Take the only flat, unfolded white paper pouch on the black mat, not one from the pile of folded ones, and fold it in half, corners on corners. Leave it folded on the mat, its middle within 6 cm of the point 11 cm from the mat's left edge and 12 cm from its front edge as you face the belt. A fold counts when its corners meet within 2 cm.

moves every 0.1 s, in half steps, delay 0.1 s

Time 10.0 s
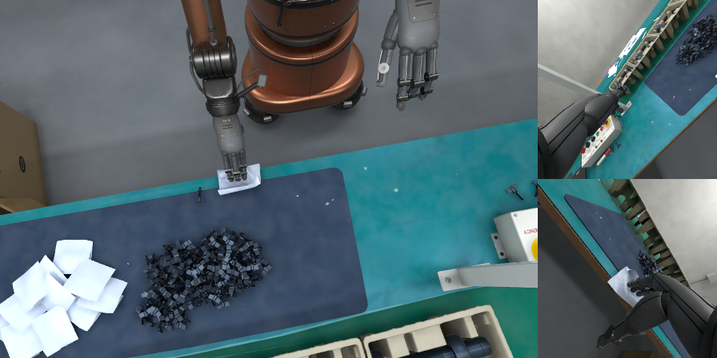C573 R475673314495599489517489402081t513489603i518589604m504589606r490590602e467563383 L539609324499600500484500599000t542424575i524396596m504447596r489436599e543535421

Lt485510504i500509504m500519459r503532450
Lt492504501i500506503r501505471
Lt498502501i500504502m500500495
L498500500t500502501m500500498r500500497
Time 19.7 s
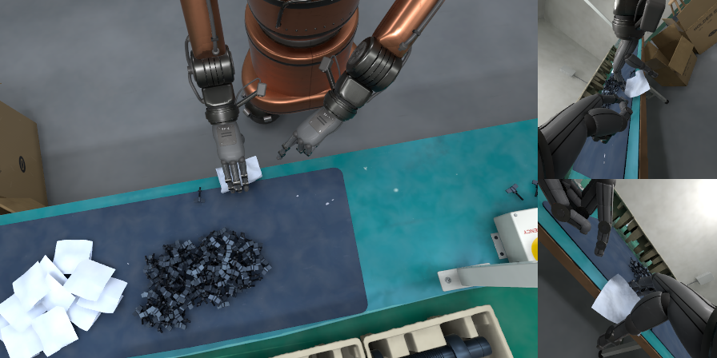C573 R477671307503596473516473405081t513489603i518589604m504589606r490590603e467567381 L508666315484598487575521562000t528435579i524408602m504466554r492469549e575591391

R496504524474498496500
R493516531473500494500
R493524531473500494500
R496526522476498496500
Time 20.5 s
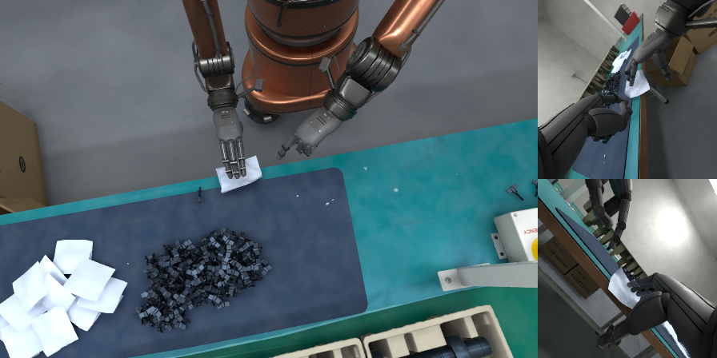C573 R475677313508582443514443419081t513489603i518589604m504589606r490590603e466580377 L508666315484598487575521562000t528435579i524408602m504466554r492469549e575591391

hold
hold
R500486496506496501500t500504501i500498501m500499500r500496500
R501474492512492503500t500516503i500491502m500495500
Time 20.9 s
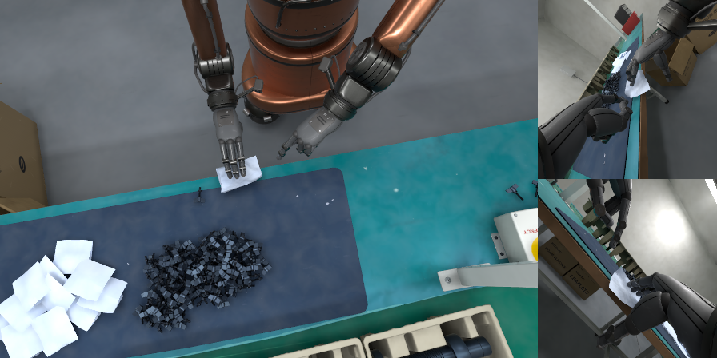C573 R475676313509583445515444419081t513490603i518589604m504589606r490589603e465578377 L508666315484598487575521562000t528435579i524408602m504466554r492469549e575591391

R503472484516488505500t500507502i500495502m500496500
R504478474516486505500t500499500i500499500
R505484465518486504500
R507490463518488504500
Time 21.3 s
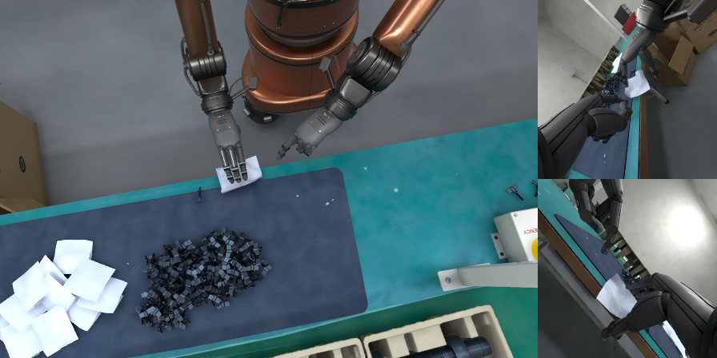C573 R476671308511589456525455414078t513495605i518585605m504585606r490586603e464571379 L508666315484598487575521562000t528435579i524408602m504466554r492469549e575591391

R506498471516492505500
R502508482514494505500
R499514492512498503500
R500514498508500503500
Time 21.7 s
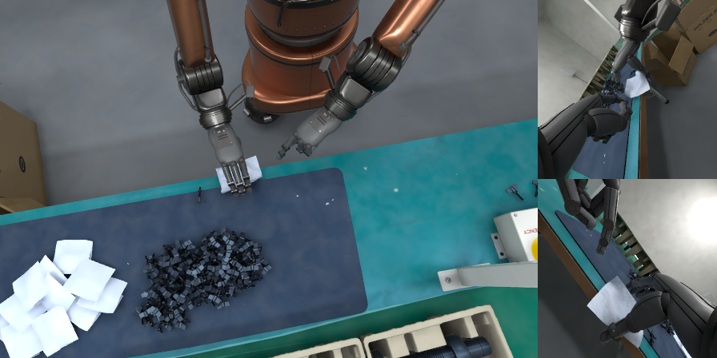C573 R477673304509594467530466411079t513493604i518585605m504585606r490586603e464572379 L508666315484598487575521562000t528435579i524408602m504466554r492469549e575591391

R500510500504500502500
R500506500
R498502502502500500500
R500500502
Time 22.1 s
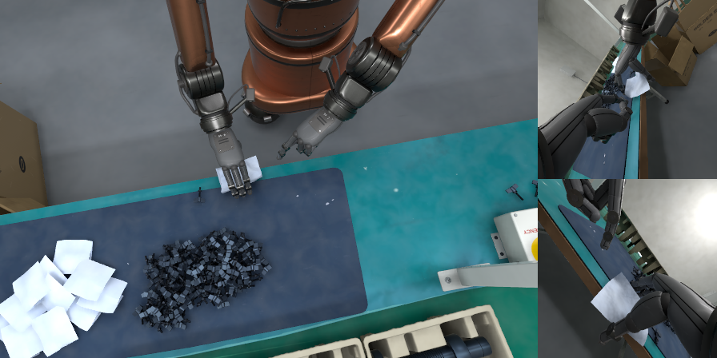C573 R477674304509595469531468410079t513493604i518585605m504585606r490586603e464573379 L508666315484598487575521562000t528435579i524408602m504466554r492469549e575591391

hold
hold
R500498500t500506500i500494500m500495500r500495500
R500496500498500500500t500512500i500487500m500489500r500489500
Ri500488500m500489500r500489500
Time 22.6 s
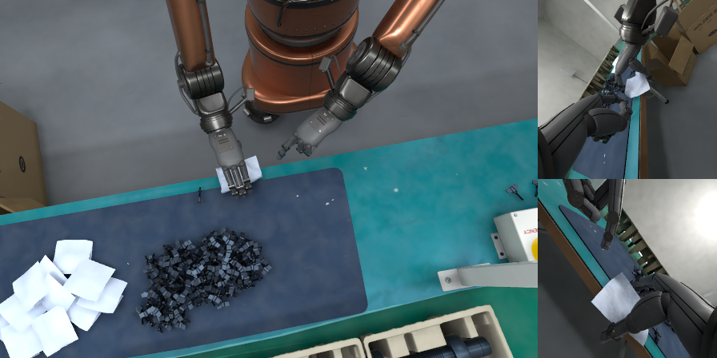C573 R477674304509595469531468410068t513499605i518579605m504581606r490581603e464573379 L508666315484598487575521562000t528435579i524408602m504466554r492469549e575591391

R500496498t500509500i500489500m500489500r500489500
R500496498502500502500t500504500i500495500m500495500r500495500
R500494500504500502500t500506500i500496500m500495500r500496500
R500494502504500502500t500507500i500497500m500498500r500494500
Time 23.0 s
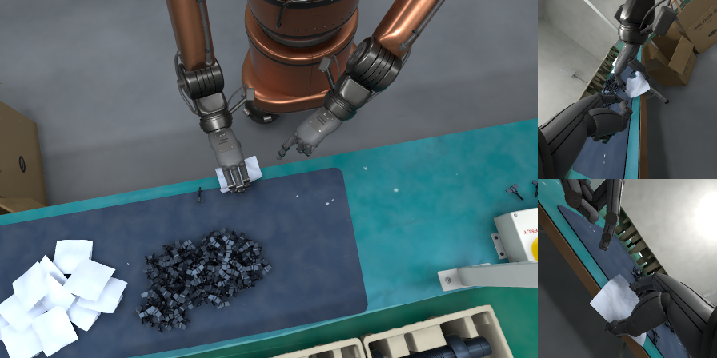C573 R477673303508595470531469410050t513507605i518569605m504571606r490572603e464572379 L508666315484598487575521562000t528435579i524408602m504466554r492469549e575591391

R500494502506500501500t501521497i500489499m500494499r500494500
R500492500508500503500t503533491i499481496m500490497r500494500
R500492500510500503500t502529491i499481496m500489497r500493500
R500492500512500503500t501513496i500489498m500491499r500491500
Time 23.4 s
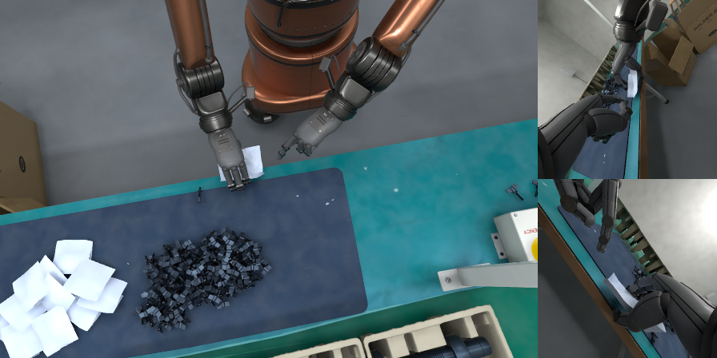C573 R476673304506597477531476408015t514529601i517553603m504561603r490564603e463570380 L508666315484598487575521562000t528435579i524408602m504466554r492469549e575591391

R502488496510500503500t498479503i501515503m500506502r500504499
R500494498508500503500t498473506
Rt499477504
Rr500503500
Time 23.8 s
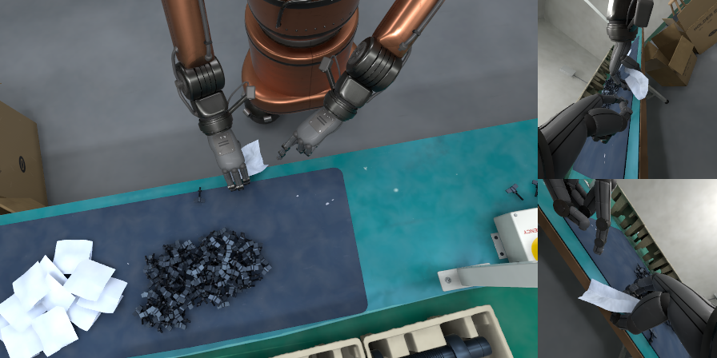C573 R477671304504598482532482407040t513513604i518566605m504566605r490567602e462569381 L508666315484598487575521563000t528435579i524408602m504466554r492469549e575591391

Rt500498500
hold
hold
R500496502496496498500
R500494504490490495500
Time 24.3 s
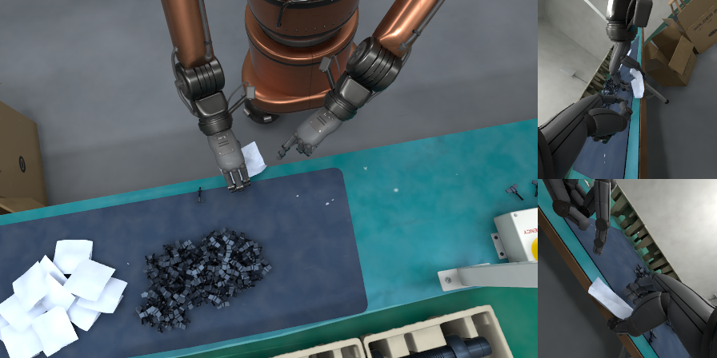C573 R477671304504598482532481407044t513511604i518567605m504567605r490568602e462569381 L508666315484598487575521562000t528435579i524408602m504466554r492469549e575591391

R501492506483486493500
R501490506481486492500
R503490506483486493500
R501492506485486493500
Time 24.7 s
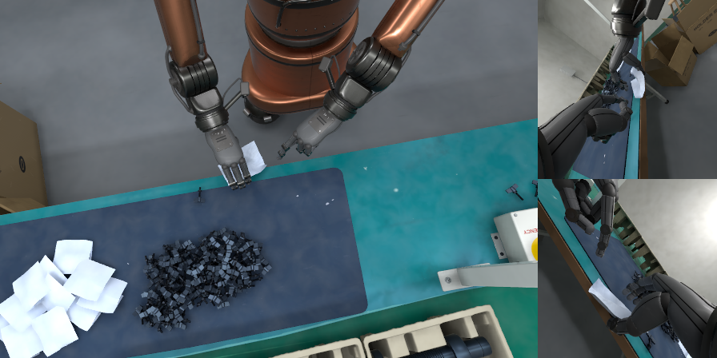C573 R477669304512595471540469414044t513511604i518567605m504567605r490568602e457570381 L508666315484598487575521562000t528435579i524408602m504466554r492469549e575591391

R500494504490490495500
hold
hold
R500502502t500503500i500497500m500498500r500498500
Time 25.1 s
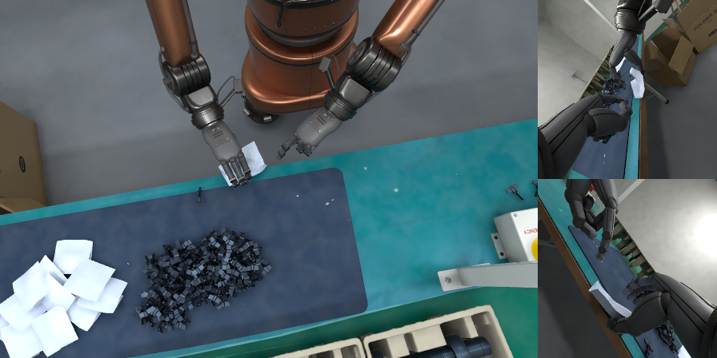C573 R477668305516593466543463418044t513511604i518567605m504567605r490568602e455571381 L508666315484598487575521562000t528435579i524408602m504466554r492469549e575591391

R498502504t500506500i500495500m500495500r500495500
R497502506i500495500
R497500506t500505500i500494500m500495500r500495500
R497500506t500504500i500494500m500495500r500495500
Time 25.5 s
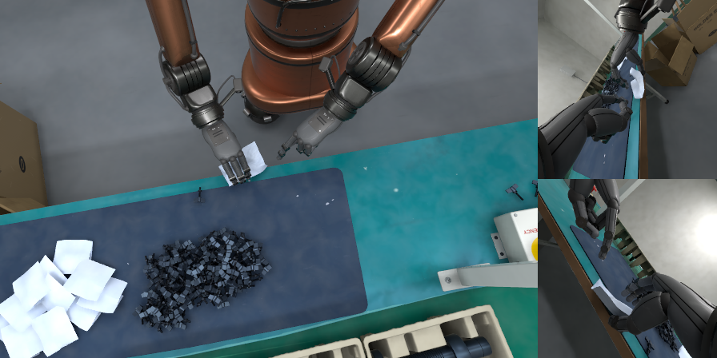C573 R477669306516593466543463418033t513516605i518562606m504562605r490563602e455571381 L508666315484598487575521562000t528435579i524408602m504466554r492469549e575591391

R497502506t500504500i500494500m500495500r500495500
R497502506t500504500i500494500m500495500r500495500
R497502506t500504500i500494500m500495500r500495500
Rt500504500i500494500m500495500r500495500
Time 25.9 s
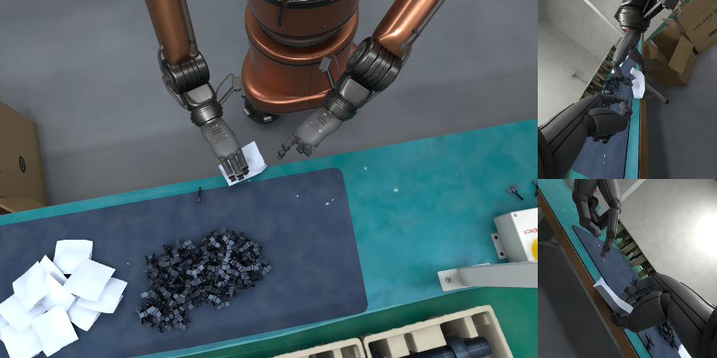C573 R476670307516593466543463418022t513521605i518555606m504556605r490557602e455571382 L508666315484598487575521562000t528435579i524408602m504466554r492469549e575591391

R498500504t500505500i500494500m500495500r500495500
R497502506t500505500i500494500m500495500r500495500
R497502506t500505500i500494500m500495500r500495500
R497502506t500505500i500493500m500495500r500495500
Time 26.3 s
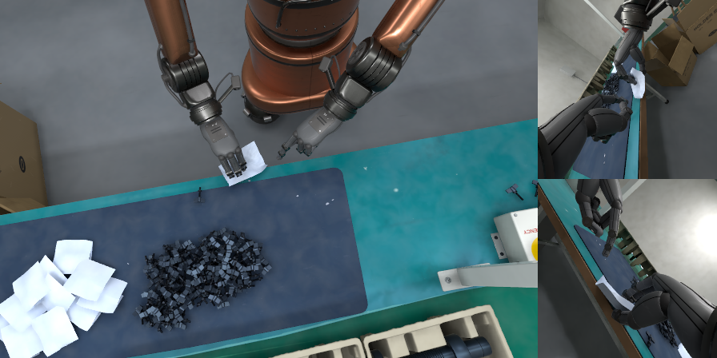C573 R476670308516593466543463418010t513526605i518548606m504550605r490551602e454571382 L508666315484598487575521562000t528435579i524408602m504466554r492469549e575591391

R499500506t500505500i500493499m500495500r500495500
R498500504t500505500i500493498m500495500r500495500
Rt499506500i500494498m500495500r500495500
Rt500506500m500495500r500495500
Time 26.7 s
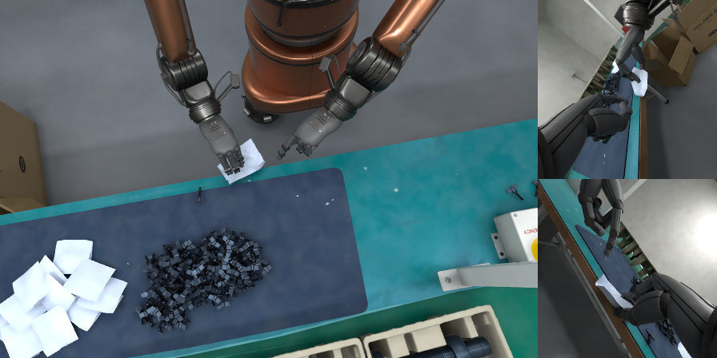C573 R475670309516593466543463418000t513530605i518542605m504544606r490546602e454570382 L508666315484598487575521562000t528435579i524408602m504466554r492469549e575591391

Rt500507500m500494500r500495500
Rt500505498i499499499m500499499r500494500
Rt501520493i498490496m500494497
Rt503533484i497482492m501490494
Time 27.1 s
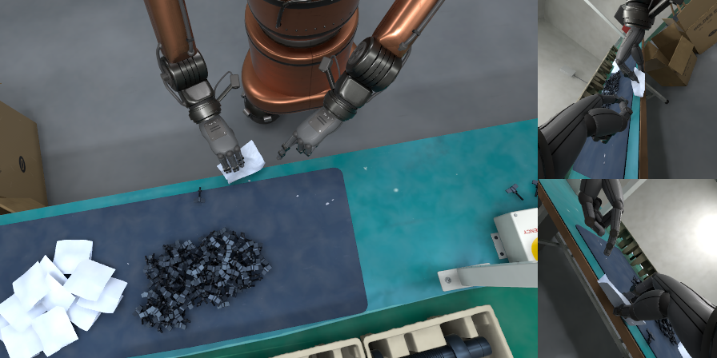C573 R475670309516593466543463418000t513531606i518543606m504542606r489540603e454570382 L508666315484598487575521562000t528435579i524408602m504466554r492469549e575591391

Rt505540477i496477488m501487493r500498499
hold
Ri497478488
hold
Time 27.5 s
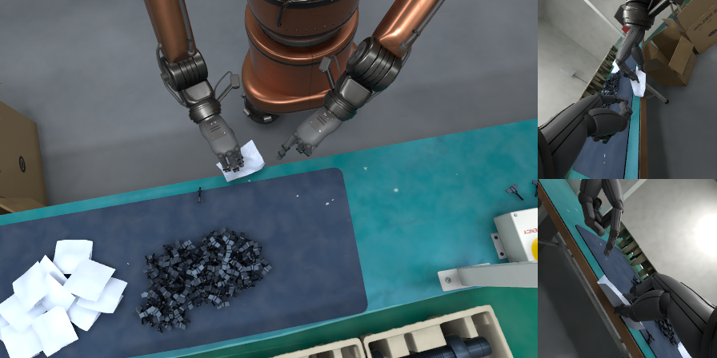C573 R475670309516593466543463418000t513532606i518542605m503542606r490538602e454570382 L508666315484598487575521562000t528435579i524408602m504466554r492469549e575591391

hold
R504496498498512500500
R508492495498524500500
R509492487502530500500
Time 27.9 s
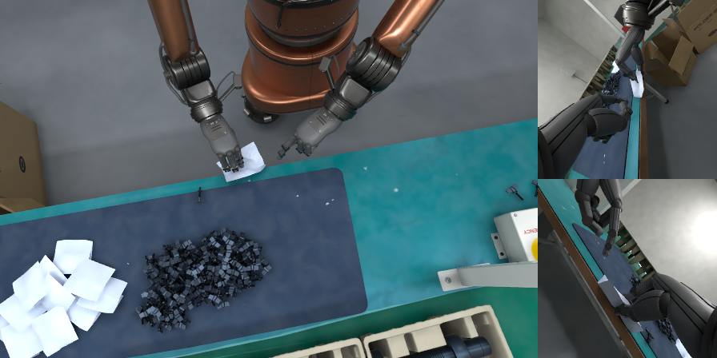C573 R476670308513592464536462415000t512532606i518542605m503542606r489538602e457569382 L508666315484598487575521562000t528435579i524408602m504466554r492469549e575591391

R508498481504530502500
R508500481512528503500
R507500487520524504500
R505502492529514506500
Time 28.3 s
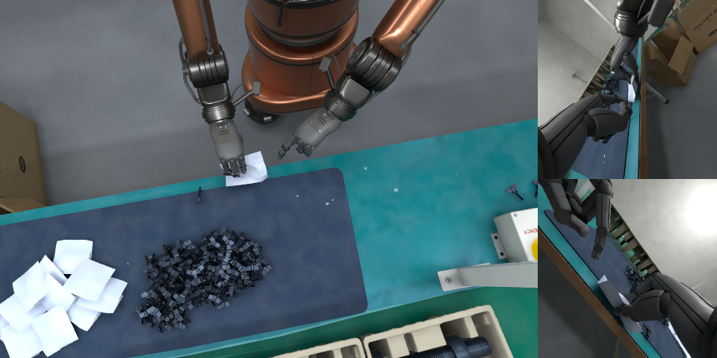C573 R477670305504596471518471406000t512532606i518542605m503541606r489538602e466567381 L508666315484598487575521562000t528435579i524408602m504466554r492469549e575591391

R503504494533506507500
R499502494537502507500
R499502494537500507500
R499504494537500507500
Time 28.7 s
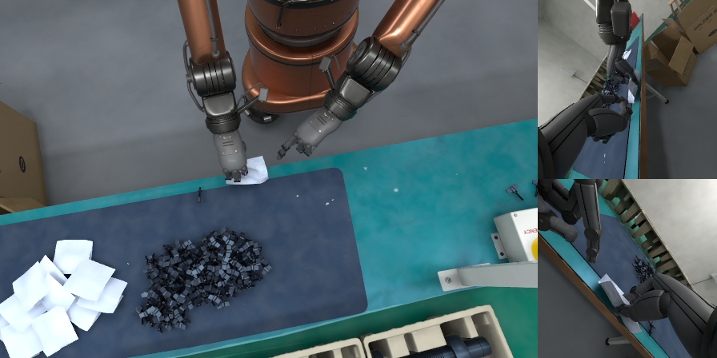C573 R478670304499600496517497402000t512532606i518542605m503541606r489538602e465567381 L508666315484598487575521562000t528435579i524408602m504466554r492469549e575591391

R499504494537502507500
R499502494539502507500
R499502494539502507500
R500502496539500507500
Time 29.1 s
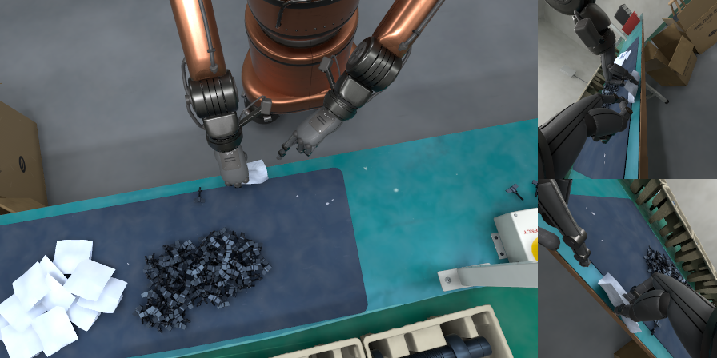C573 R478671303494597524515525404000t512532605i518542605m503542606r489538602e464575378 L508666315484598487575521562000t528435579i524408602m504466554r492469549e575591391

R500502496537500505500
R500500500522500502500
R500500502508500501500
hold
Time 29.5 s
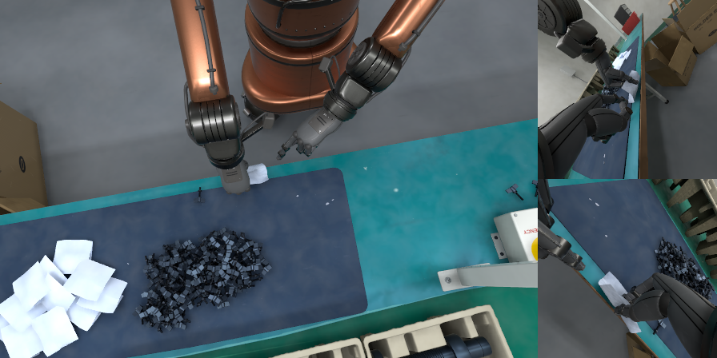C573 R478671303492591540515541410000t512532605i518542605m503541606r489538602e467585376 L508666315484598487575521562000t528435579i524408602m504466554r492469549e575591391

hold
hold
R496498504486498499500
R497496506470496497500
R497494508463496495500
